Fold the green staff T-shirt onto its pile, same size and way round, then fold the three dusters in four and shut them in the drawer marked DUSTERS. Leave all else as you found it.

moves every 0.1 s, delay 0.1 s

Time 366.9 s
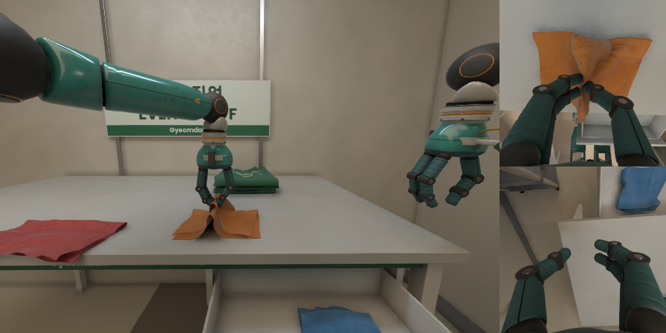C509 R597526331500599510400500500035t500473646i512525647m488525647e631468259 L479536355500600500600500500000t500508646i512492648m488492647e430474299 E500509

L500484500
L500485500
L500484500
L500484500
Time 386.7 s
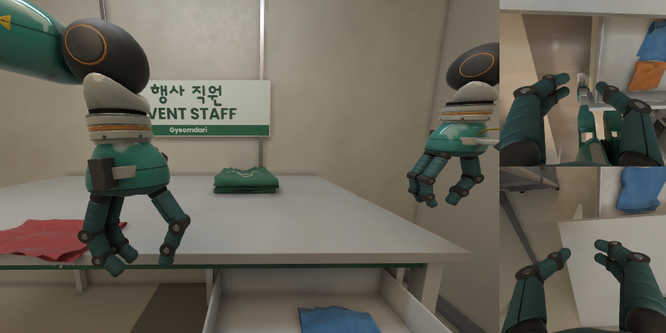C509 R597526332500599510400500500035t500473646i512525647m488525647e631467259 L462535302505600500600495497039t500529646i512473647m488472647e390459280 E500509

L459496517
L459495518
L459496518501500501500
L458497518500501502500
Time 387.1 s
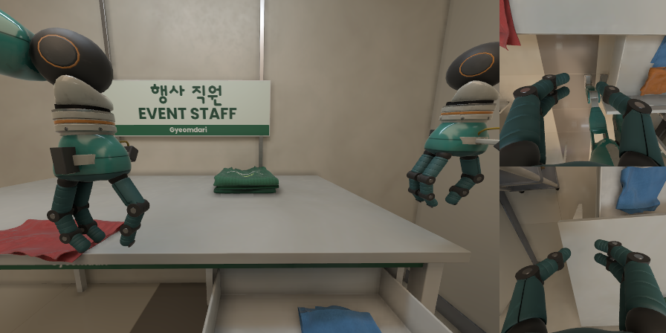C509 R597526331500599510400500500035t500473646i512525647m488525647e631467259 L442533310503600500600497496039t500529646i512473647m488472647e380458271 E500509

L458497519500501502500
L458497519e490496485
L459498519500500501500e492495487
L460498520501501502500
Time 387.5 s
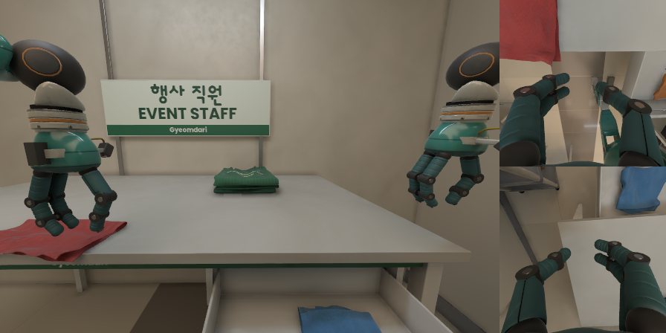C509 R597526331500600510400500500035t500473646i512525647m488525647e631467259 L426532317502600500600498495039t500529646i512473647m488472647e376456264 E500509

L460499519
L460500519
L462499519500501501500
L465501518
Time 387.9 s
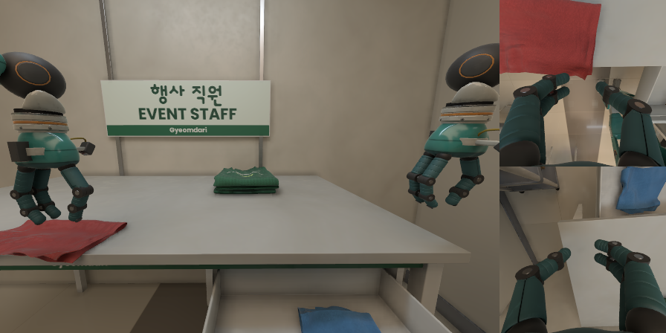C509 R597527331500600510400500500035t500473646i512525647m488525647e631467259 L407532327500600500600500494039t500529646i512473647m488472647e374457261 E500509

L469503518
L472504516500500501500
L474505515
L477505513501501501500
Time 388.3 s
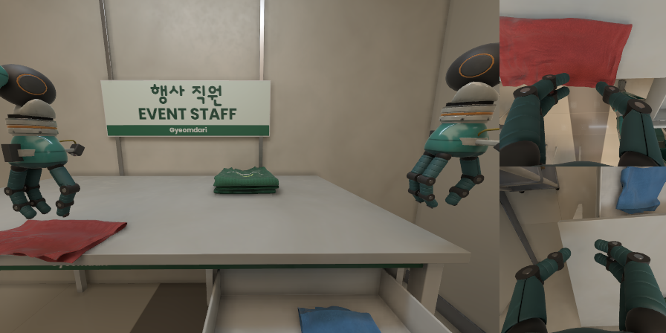C509 R597527331500600510400500500035t500473646i512525647m488525647e631467259 L396533333500600500600500494039t500529646i512473647m488472647e375459263 E500509

L480505512
L483504510
L486504509500500501500
L489503507
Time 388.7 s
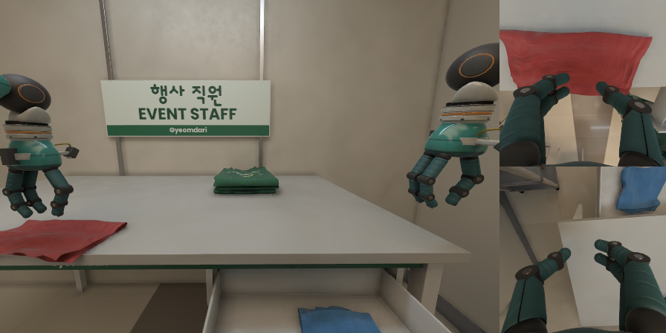C509 R597526331500599510400500500035t500473646i512525647m488525647e631467259 L388535337499600500600501493039t500529646i512473647m488472647e376461265 E500509

L491502505
L495501503
hold
hold
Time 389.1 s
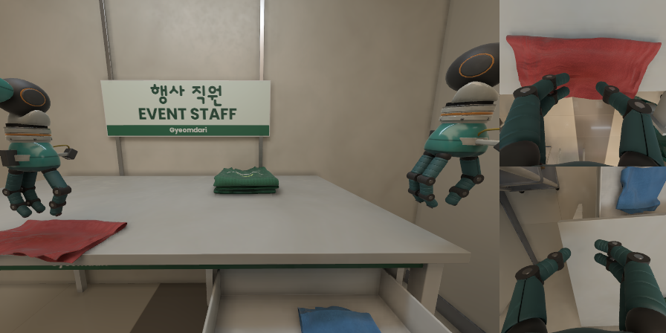C509 R597527331500600510400500500035t500473646i512525647m488525647e631467259 L386536339499600500600501493039t500529646i512473647m488472647e377462267 E500509

hold
L499504500e501498501
L498509500500501500500
L498514501
L498518501500501500500
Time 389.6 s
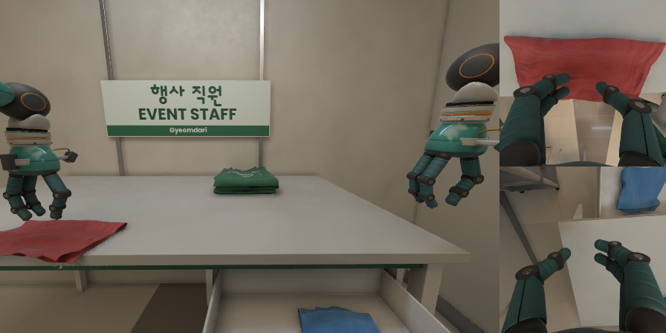C509 R597527331500600510400500500035t500473646i512525647m488525647e631467259 L385540339499600500600501492039t500529646i512473647m488472647e377463267 E500509

L499519501500501500500
L499518500
L499515500
L500512500
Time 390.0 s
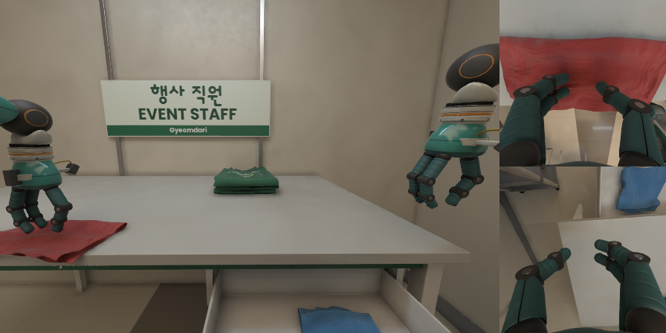C509 R597527331500600510400500500035t500473646i512525647m488525647e631467259 L385547339499600500600501491039t500529646i512473647m488472647e378467268 E500509

L501506500
L500502500
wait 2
L500501500
L500502500
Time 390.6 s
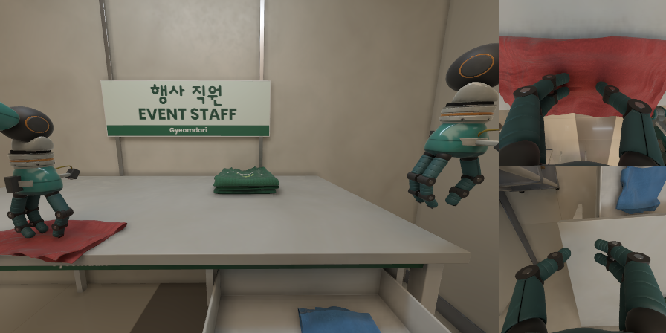C509 R597527331500600510400500500035t500473646i512525647m488525647e631467259 L385549339499600500600501491039t500529646i512473647m488472647e378467269 E500509

L500503500
L500502500
L500501500
hold
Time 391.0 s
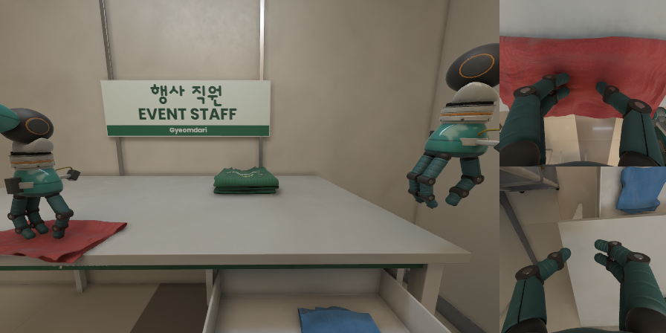C509 R597527331500600510400500500035t500473646i512525647m488525647e631467259 L385550339499600500600501491039t500529645i512473647m488472647e378468269 E500509

L500501500
Lt500501500
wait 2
L500502500t500496500i500504500m500504500
Li500505500m500505500
Lt500495500i500505500m500505500
Lt500495500i500505500m500505500
Li500505500m500505500
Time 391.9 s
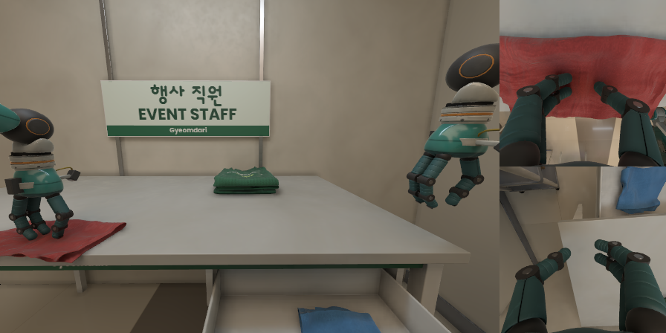C509 R597527331500600510400500500035t500473646i512525647m488525647e631467259 L385550339499600500600501491030t500524645i512478647m488477647e378468269 E500509

Lt500496500i500505500m500505500
Lt500496500i500505500m500505500
Lt500496500i500505500m500505500
Lt500496500i500505500m500505500
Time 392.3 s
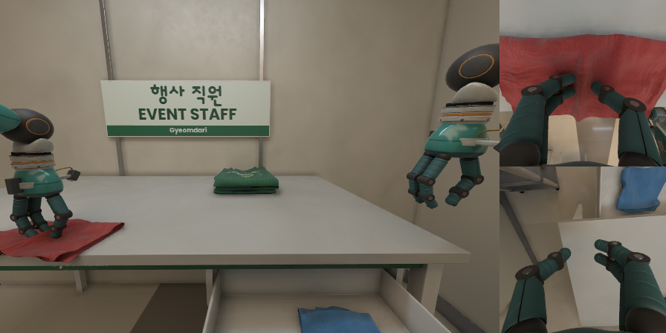C509 R597527331500600510400500500035t500473646i512525647m488525647e631467259 L385550339499600500600501491020t500520645i512483647m488483646e378468269 E500509

Lt500495500i500505500m500505500
Li500505500m500505500
Lt500496500i500505500m500505500
Lt500495500i500505500m500505500
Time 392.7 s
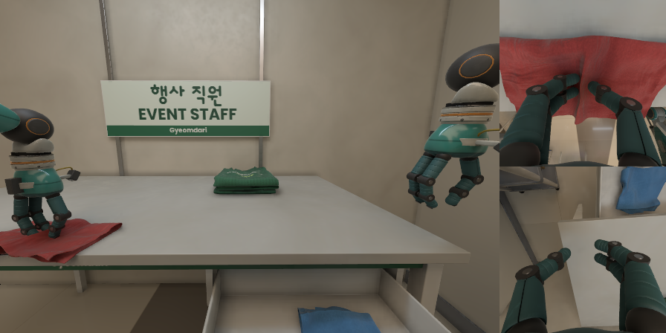C509 R597527331500600510400500500035t500473646i512525647m488525647e631467259 L385550339499600500600501491011t500516645i512488647m488488647e378468269 E500509

Li500505500m500505500
Lt500495500i500505500m500505500
Lt500495500i500505500m500506500
Lt500495500i500506500m500506500
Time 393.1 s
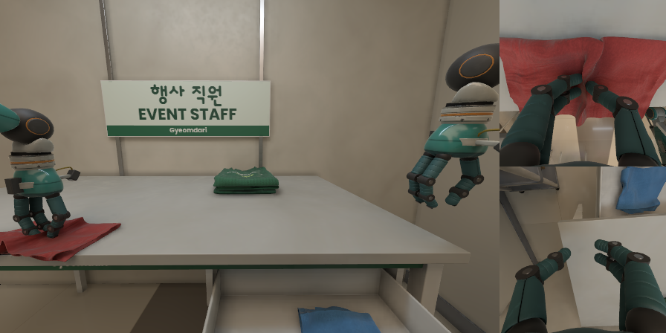C509 R597527331500599510400500500035t500473646i512525647m488525647e631467259 L385550339499600500600501491003t500512646i512493647m488492647e378468269 E500509

Lt500496500i500506500m500506500
Lt500497499i500503499m500503499
Lt500487494i500510495m500511495
Lt500477488i500518491m500518491
Lt500471483i500523487m500523487
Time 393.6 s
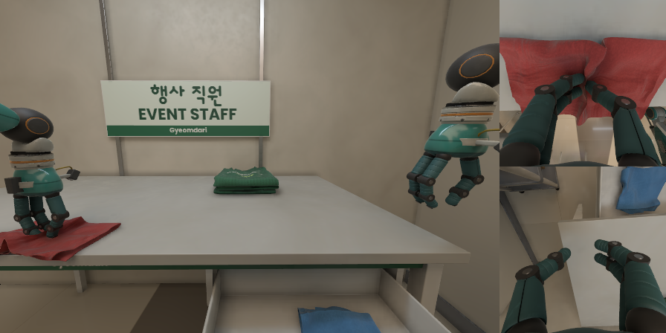C509 R597527331500600510400500500035t500473646i512525647m488525647e631467259 L385549339499600500600501491000t500511646i512495647m488493647e378468269 E500509

Lm500523488
hold
Li500522488
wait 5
L500502499
L500500500
L500497500
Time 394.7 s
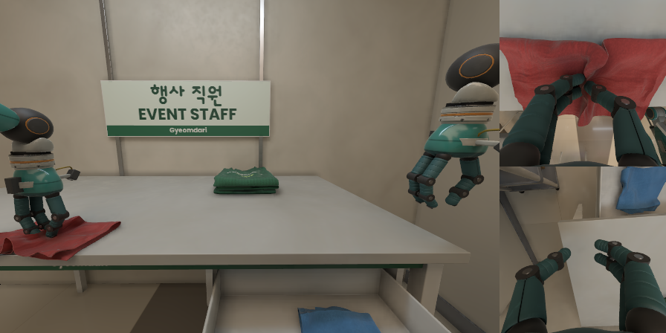C509 R597527331500600510400500500035t500473646i512525647m488525647e631467259 L385549339499600500600501491000t500510646i512495647m488495647e378468269 E500509

L500495500
L500492500
L500491501
L500489501500500499500
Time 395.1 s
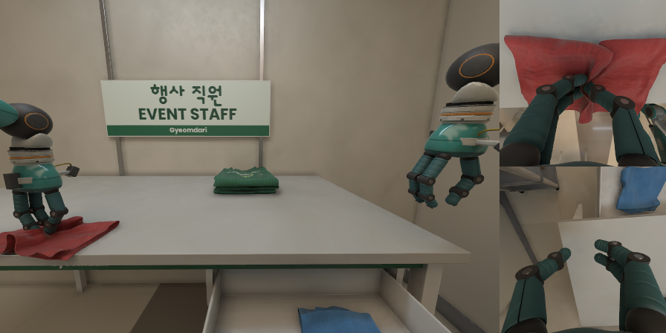C509 R597527331500599510400500500035t500473646i512525647m488525647e631467259 L385546339499600500600501491000t500509645i512498646m488497646e378466268 E500509

L500488501
L500486501
L500485500
L500484500
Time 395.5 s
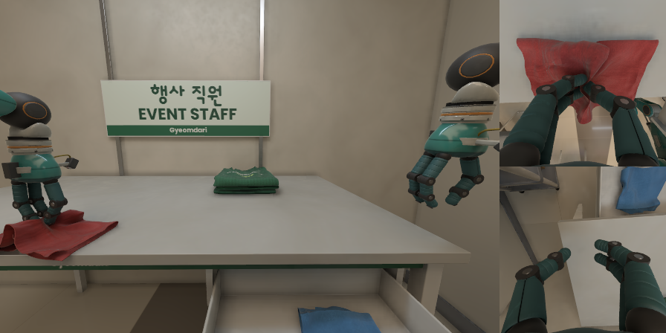C509 R597527331500599510400500500035t500473646i512525647m488525647e631467259 L385540340500600500600500491000t500509645i512498646m488497646e377464267 E500509

L500483500
L500482500
L500482500
L500482500
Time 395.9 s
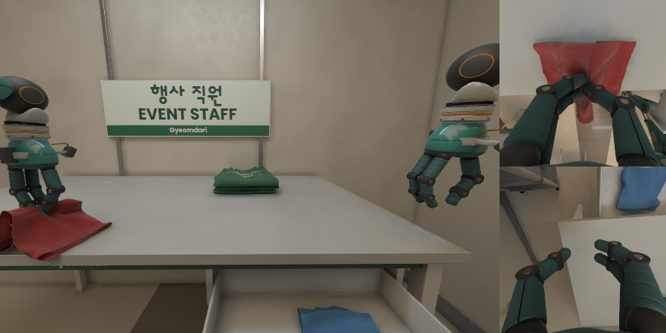C509 R597527331500599510400500500035t500473646i512525647m488525647e631467259 L385533340500600500600500491000t500509645i512498646m488497646e377461266 E500509

L500482500
L500482500
L500482500
L500483500
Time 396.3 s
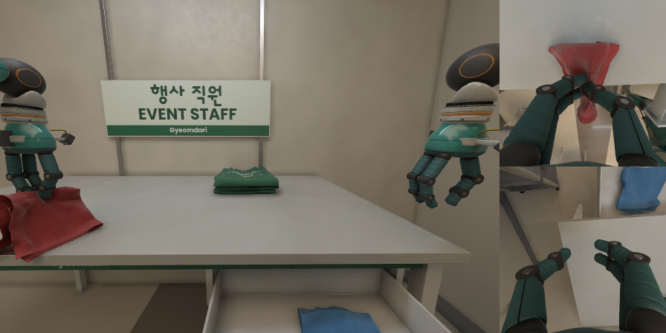C509 R597527331500600510400500500035t500473646i512525647m488525647e631467259 L385525340500600500600500491000t500509645i512498646m488497646e377459266 E500509

L500483500
L500483500
L500484499e501491499
L503483499
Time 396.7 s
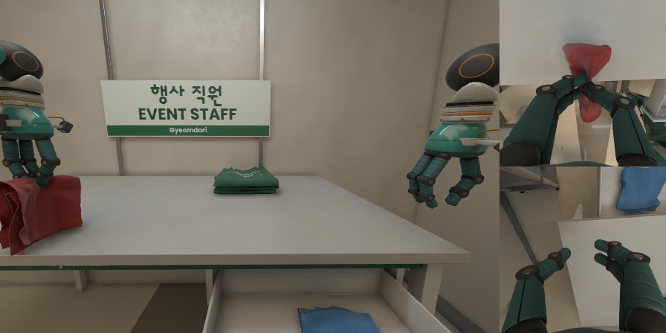C509 R597527331500600510400500500035t500473646i512525647m488525647e631467259 L385518340500600500600500491000t500509645i512498646m488497646e377456265 E500509

L506482499
L509483498500499500500
L511487497
L512491497500499500500
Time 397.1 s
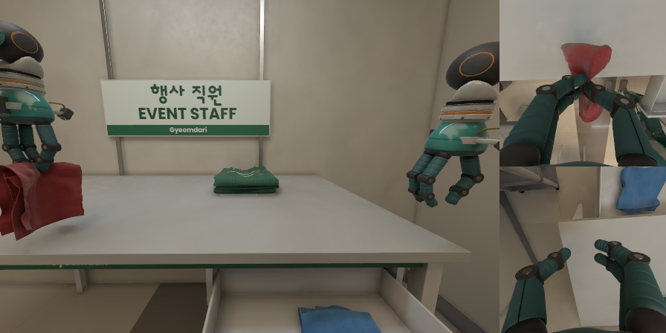C509 R597526332500599510400500500035t500473646i512525647m488525647e631467259 L388510339499600500600501492000t500509645i512498646m488497646e377452265 E500509

L513495497
L514498496499499499500
L514499496
L515499496500499500500
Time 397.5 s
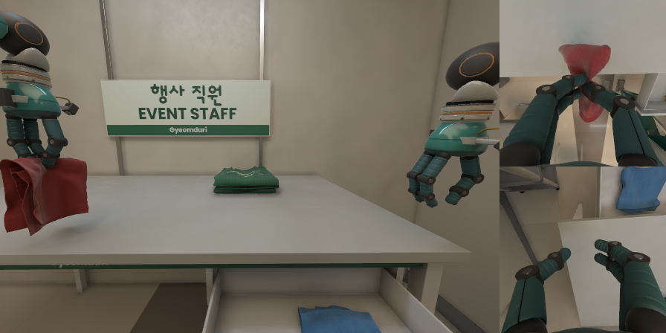C509 R597526332500600510400500500035t500473646i512525647m488525647e631467259 L394509337500600500600500493000t500509645i512498646m488497646e377452265 E500509

L516499496
L516499496500499500500
L516499496
L515499496
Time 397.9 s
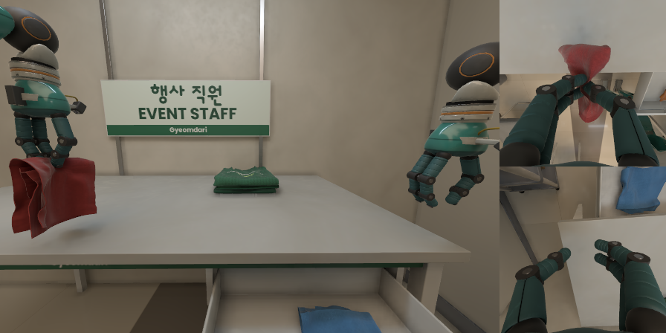C509 R597526332500600510400500500035t500473646i512525647m488525647e631467259 L401508335500600500600500495000t500509645i512498646m488497646e378451265 E500509

L513500496500499500500
L512500496
L511500496
L510500497
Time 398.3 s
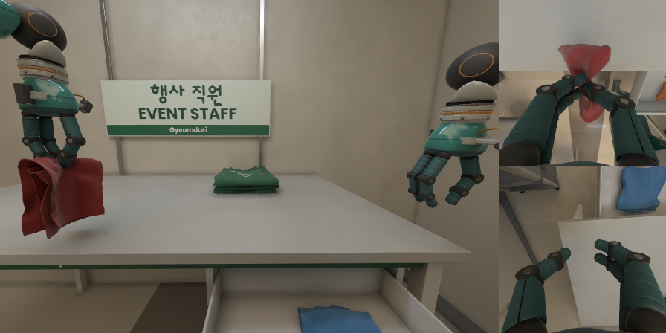C509 R597526331500600510400500500035t500473646i512525647m488525647e631467259 L406508334499600500600501495000t500509645i512498646m488497646e378451265 E500509

L509500498
L507500499
L505500499
L503500499
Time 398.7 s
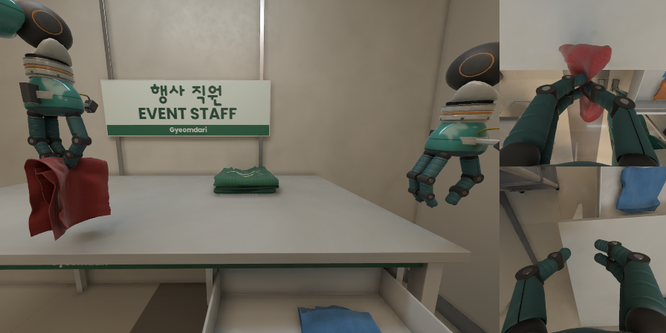C509 R597526332500600510400500500035t500473646i512525647m488525647e631467259 L409508333500600500600500495000t500509645i512498646m488497646e378451265 E500509

hold
hold
hold
hold
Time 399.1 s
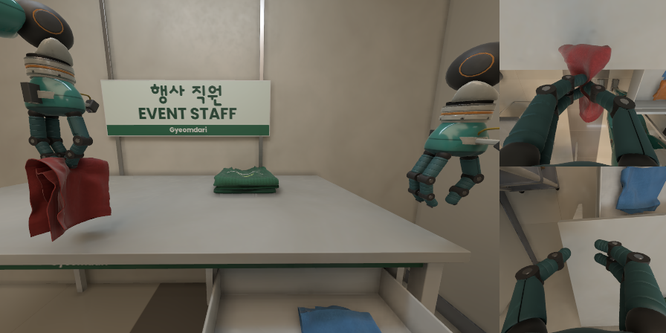C509 R597526332500600510400500500035t500473646i512525647m488525647e631467259 L410508333500600500600500495000t500509645i512498646m488497646e378451265 E500509

hold
hold
hold
L503500498
L507500497500502500500
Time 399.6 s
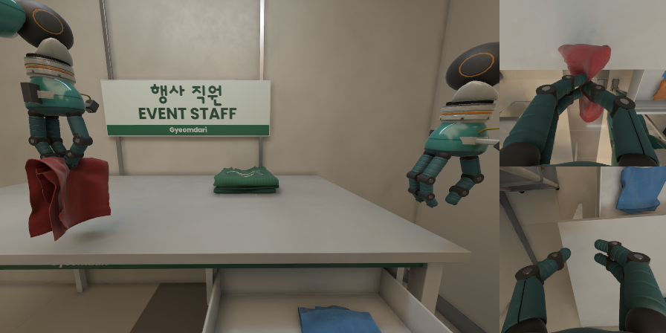C509 R597526332500600510400500500035t500473646i512525647m488525647e631467259 L410508332500600500600500495000t500509645i512498646m488497646e378451265 E500509

L510500496500504500500
L512500494500505500500
L515500493500505500500
L517500493500506500500e501497501
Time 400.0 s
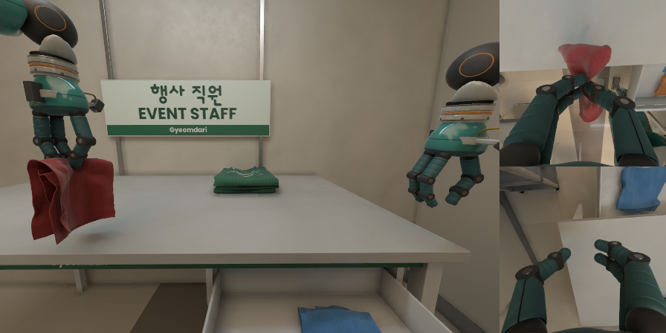C509 R597526331500600510400500500035t500473646i512525647m488525647e631467259 L415508330500600500599500489000t500509645i512498646m488497646e378451265 E500509

L520500492500508500500e502496502
L522500490500509500500e503497504
L525501489499510500500e503498505
L527500488500510499500
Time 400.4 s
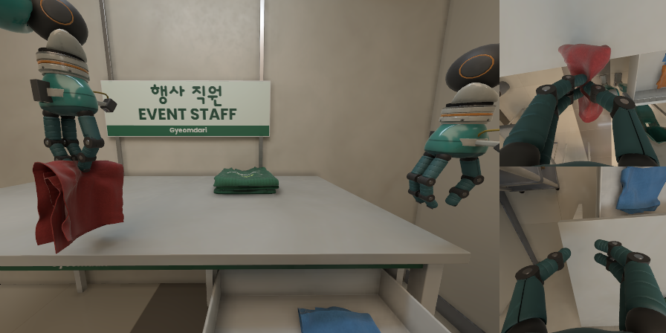C509 R597527331500600510400500500035t500473646i512525647m488525647e631468259 L425509326499600500597501476000t500509645i512498646m488497646e380450267 E500509

L529499488500511499500
L529500487500512500500
L530500487500513500500
L529500488500512500500
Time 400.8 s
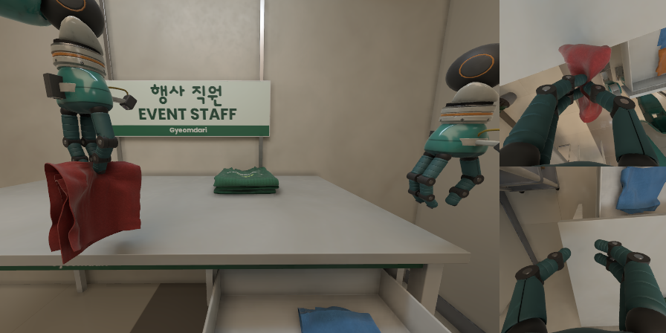C509 R597527331500600510400500500035t500473646i512525647m488525647e631467259 L437509320500600500591500459000t500508645i512499646m488497646e382450270 E500509

L528500489499512500500
L528500488499513500500
L528500488500513500500
L527500489500512500500e511495510
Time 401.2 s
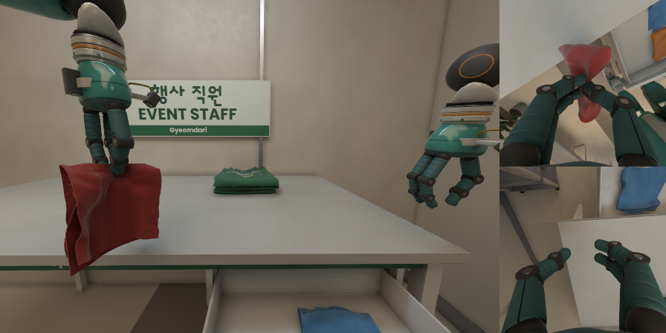C509 R597527331500600510400500500035t500473646i512525647m488525647e631467259 L450509315500600500582500443000t500508645i512499646m488497646e387450275 E500509

L526501489500512499500e512496510
L525501488500512500500
L525501488500512500500
L526502489500513500500
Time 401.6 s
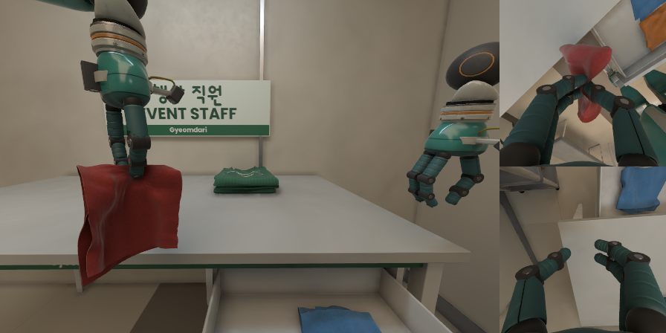C509 R597526332500599510400500500035t500473646i512525647m488525647e631467259 L460509310500600500570500429000t500508645i512499646m488497646e393448280 E500509

L526502489500513499500
L525502490500512500500
L524502490500512500500
L524502490500512500500
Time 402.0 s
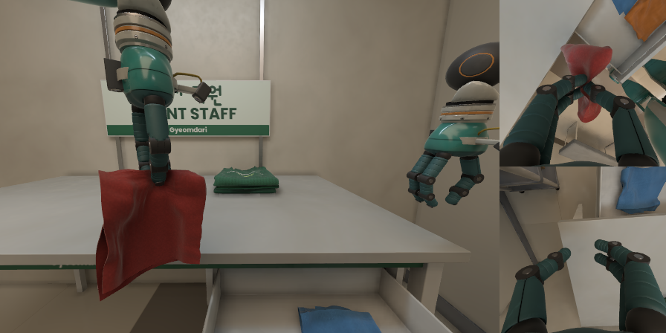C509 R597526331500600510400500500035t500473646i512525647m488525647e631467259 L471510306500600500556500417000t500508645i512499646m488497646e400449286 E500509

L523502491500512500500
L523503492500512500500
L524503493500513499500e520500510
L524503494500513499500t500474485e521498509
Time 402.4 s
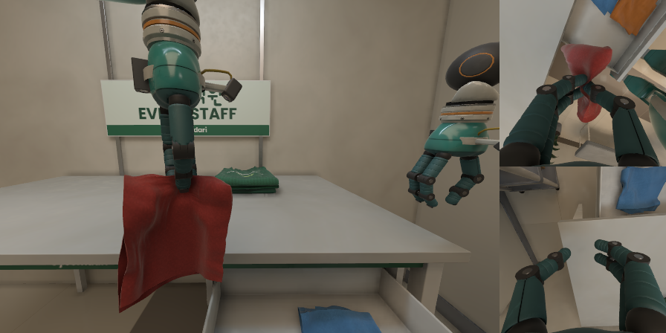C509 R597526332500600510400500500035t500473646i512525647m488525647e631467259 L482511302500600500539500408000t500508645i512499646m488497646e408450290 E500509

L524504494500512500500e522501510
L523506494500512500500
L522507496501512500500
L521507497502511500500
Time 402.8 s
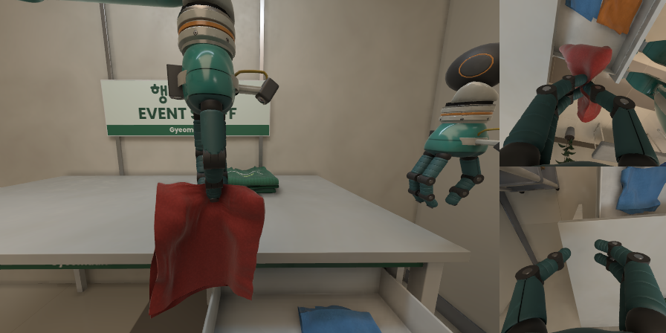C509 R597526332500600510400500500035t500473646i512525647m488525647e631467259 L492513300500600501522501402000t500508645i512499646m488496646e418451295 E500509

L519509496501510500500
L516510497501509500500
L514509498501507500500
L513509498501507500500
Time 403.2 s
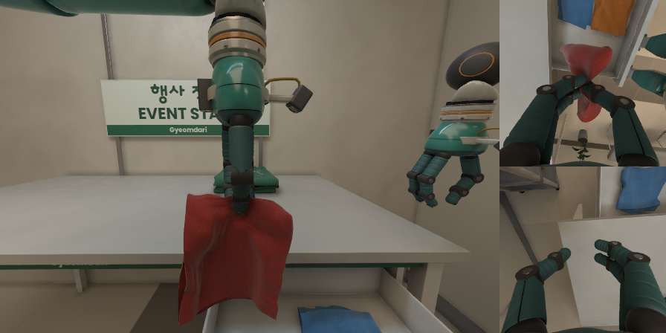C509 R597526332500600510400500500035t500473646i512525647m488525647e631467259 L499517299500600502509502400000t500508645i512499646m488496646e425453297 E500509

L511507499501506500500
L509506499501505500500
L507505499500504500500
L505504500500503500500
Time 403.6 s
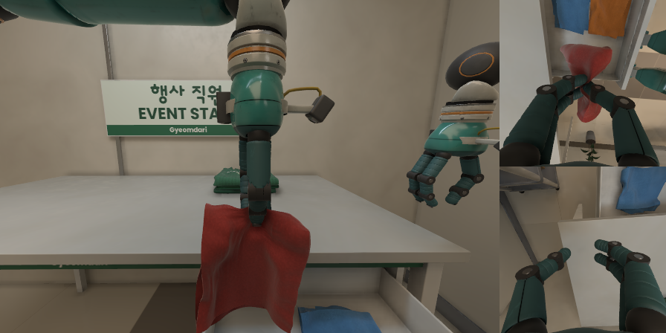C509 R597526331500600510400500500035t500473646i512525647m488525647e631467259 L503520298500600503501503400000t500508645i512499646m488496646e429455298 E500509

L503502500
hold
hold
hold
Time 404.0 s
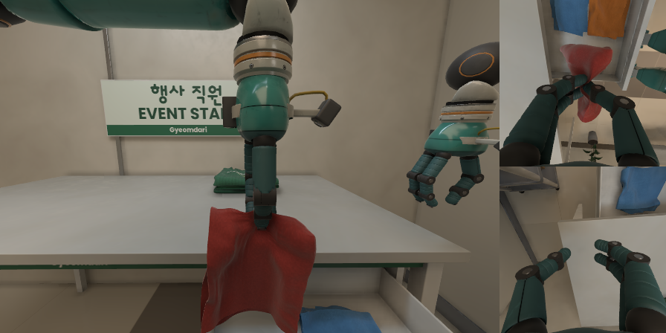C509 R597526331500600510400500500035t500473646i512525647m488525647e631467259 L504520298500600504500504400000t500508645i512499646m488496646e430455298 E500509

hold
hold
hold
hold
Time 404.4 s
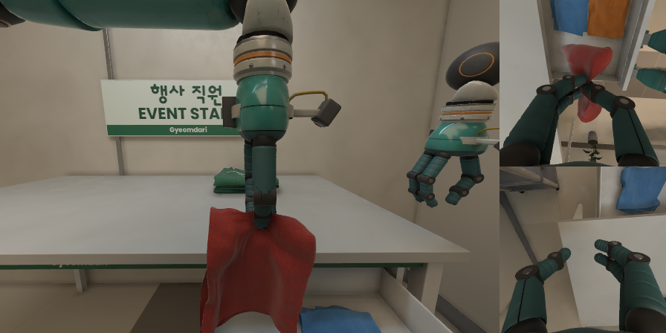C509 R597526332500600510400500500035t500473646i512525647m488525647e631467259 L504520298500600504500504400000t500508645i512499646m488496646e430455298 E500509

hold
hold
hold
hold
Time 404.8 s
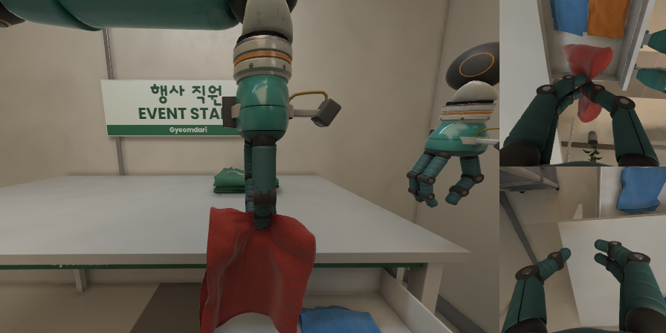C509 R597526332500600510400500500035t500473646i512525647m488525647e631467259 L504520298500600504500504400000t500508645i512499646m488496646e430455298 E500509

hold
hold
hold
hold
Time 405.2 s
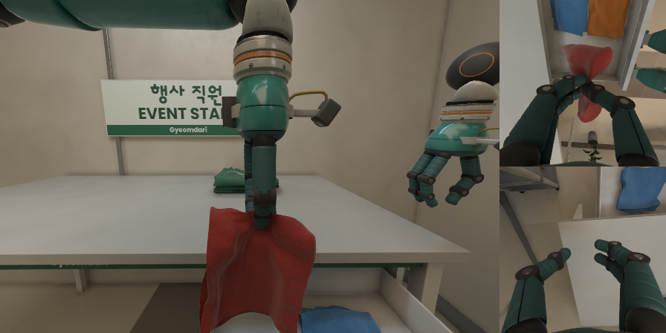C509 R597526332500600510400500500035t500473646i512525647m488525647e631467259 L504520298500600504500504400000t500508645i512499646m488496646e430455298 E500509

hold
hold
hold
hold
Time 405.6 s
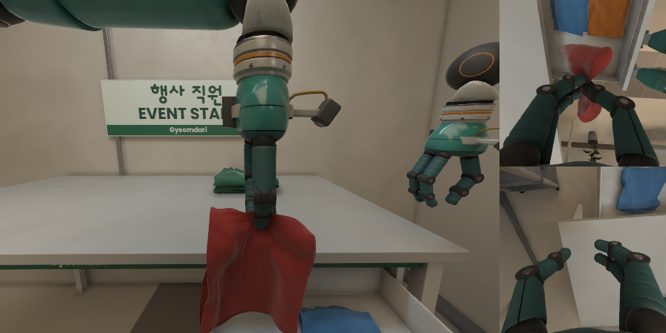C509 R597526332500600510400500500035t500473646i512525647m488525647e631467259 L504520298500600504500504400000t500508645i512499646m488496646e430455298 E500509

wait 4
L500501501
L501503502
L501505502501500500500
L501506503
L501507503
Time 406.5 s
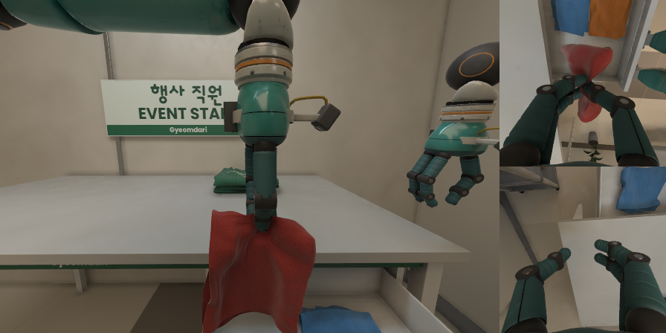C509 R597526331500600510400500500035t500473646i512525647m488525647e631467259 L505523299500600504500504400000t500508645i512499646m488496646e430456299 E500509

L502509504501501500500
L502510505502501500500
L502510506502500500500
L502511506
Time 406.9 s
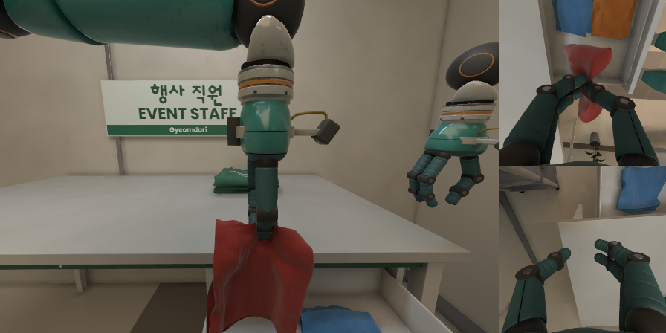C509 R597526331500600510400500500035t500473646i512525647m488525647e631467259 L505526301500600506499506400000t500508645i512499646m488496646e431459299 E500509

L502513506501500500500
L502514507502500500500
L502515508503500500500
L502516509503500500500
